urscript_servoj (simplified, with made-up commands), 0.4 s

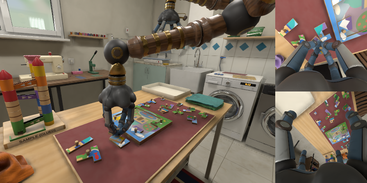R joints 68 87 -83 110 90 -98 -48, 600 -399 440, 0 0 -100, 0 100 0, 195, tips 0 -110 179, 109 0 179, 0 109 179, -109 0 179. L joints -68 67 113 104 -63 -76 54, 559 123 94, -1 1 -100, 13 -99 -1, 7, tips 0 13 178, 14 0 179, 0 -14 179, -13 0 179. Torso joints 480. Camera 261 460 388, 51 -80 -30, -84 -54 3
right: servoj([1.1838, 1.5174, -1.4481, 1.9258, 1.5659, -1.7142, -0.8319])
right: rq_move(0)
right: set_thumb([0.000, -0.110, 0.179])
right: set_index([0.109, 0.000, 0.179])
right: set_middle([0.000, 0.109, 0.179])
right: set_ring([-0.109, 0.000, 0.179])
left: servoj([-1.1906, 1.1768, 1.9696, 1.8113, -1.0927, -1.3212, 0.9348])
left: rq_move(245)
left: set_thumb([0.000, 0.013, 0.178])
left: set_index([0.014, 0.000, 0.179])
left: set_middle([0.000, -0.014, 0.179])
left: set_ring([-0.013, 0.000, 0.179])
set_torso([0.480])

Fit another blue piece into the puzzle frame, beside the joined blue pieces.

right: servoj([1.1838, 1.5180, -1.4471, 1.9261, 1.5670, -1.7148, -0.8314])
left: servoj([-1.2164, 1.1016, 1.8272, 1.6387, -1.0778, -1.3812, 0.4464])
left: rq_move(255)
left: set_thumb([0.000, 0.004, 0.173])
left: set_index([-0.001, 0.000, 0.169])
left: set_middle([0.000, 0.002, 0.170])
left: set_ring([0.002, 0.000, 0.170])
set_torso([0.479])
